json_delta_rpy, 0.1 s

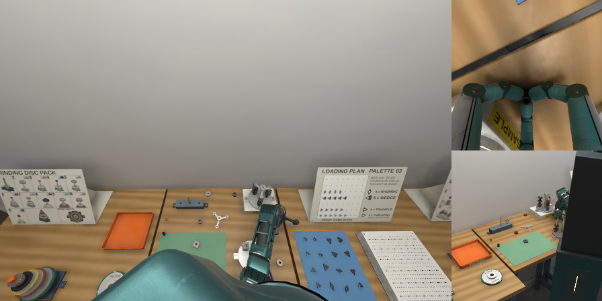R 467 159 850, 0 0 -100, -100 6 0, 9, tips 0 -14 135, 11 6 136, -10 6 135. Base. Head 50 46. Camera 82 62 1729, 45 53 -72, 76 -65 0

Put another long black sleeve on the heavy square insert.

{"arm": {"position": {"x": -0.1, "y": 0.0, "z": 3.8}, "grip": 0.00}}
